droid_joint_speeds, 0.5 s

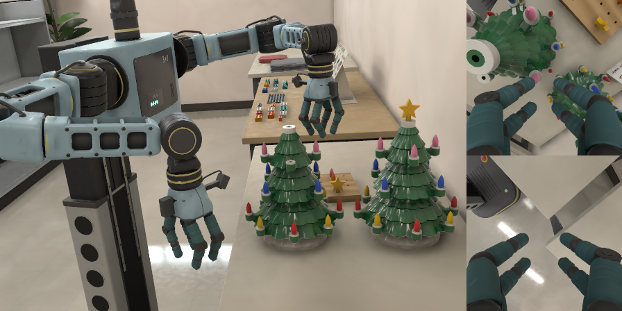R joints 80 94 -90 129 -96 81 -116, 344 -366 963, 0 0 -100, 87 -50 0, 38, tips 18 -27 131, 19 27 131, -19 27 131, -19 -27 131. L joints 96 30 -91 90 -85 92 116, 501 101 1052, 0 0 -100, 56 83 0, 22, tips 19 19 131, 19 -19 131, -19 -18 131, -19 18 131. Torso joints 745. Base. Camera 690 -1040 1406, -33 88 -33, 94 32 -9

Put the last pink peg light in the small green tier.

[0.00, 0.00, -0.01, 0.00, 0.00, -0.01, -0.01, 0.66, 0.000, 0.000, 0.000, 0.000, 0.000, 0.000, 0.000, 0.000, 0.000, 0.000, 0.000, 0.000, -0.18, 0.55, -0.11, 0.21, -0.16, -0.21, -0.15, 0.81, 0.000, 0.000, 0.000, 0.000, 0.000, 0.000, 0.000, 0.000, 0.000, 0.000, 0.000, 0.000, 0.002, 0.000, 0.000, 0.000]
